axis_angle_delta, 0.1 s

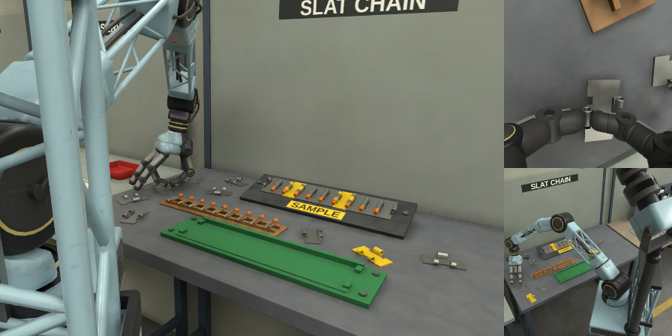R 817 -171 15, -7 19 -98, -32 93 20, 4, tips 0 -15 159, 30 104 172, 0 12 161, -30 104 172. Camera -375 -205 394, 95 -19 -26, -19 -98 2

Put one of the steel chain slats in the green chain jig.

position: -0.9 -0.2 2.5; rotation: 0.23 -0.63 0.74 0.1; gripper: 0.0; thumb: 0.0 1.6 -1.0; index: 0.0 -0.6 0.4; middle: 0.0 -2.5 -1.6; ring: 0.0 -0.6 0.4
